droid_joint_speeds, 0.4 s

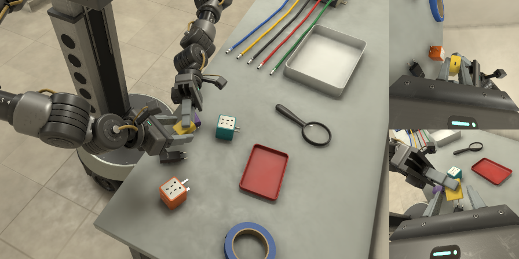R joints 23 77 -37 107 -34 23 52, 485 -365 124, 41 75 -51, 89 -46 3, 59. L joints 48 -13 -84 71 5 -19 -59, 496 -346 124, 42 -89 -16, -18 -26 95, 20. Torso joints 728. Camera 716 -795 740, -25 57 -78, 89 45 3

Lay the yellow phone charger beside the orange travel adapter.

[0.00, 0.00, 0.00, 0.01, 0.00, -0.01, 0.00, 0.83, 0.00, 0.00, 0.00, 0.00, 0.00, 0.00, 0.00, 1.00, 0.000]
